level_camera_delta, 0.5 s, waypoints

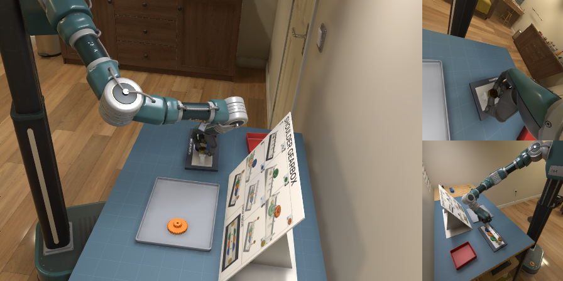R 24 737 1007, 1 100 0, -65 1 76, 10, tips 18 30 106, 18 64 107, 6 45 62, -10 42 56, -22 42 51. Base. Camera 801, 4 57 82, 100 -7 0

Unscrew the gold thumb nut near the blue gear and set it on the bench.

R499501501501488501490t500506498i501495498m500500500r500501500l501500501 B500500500
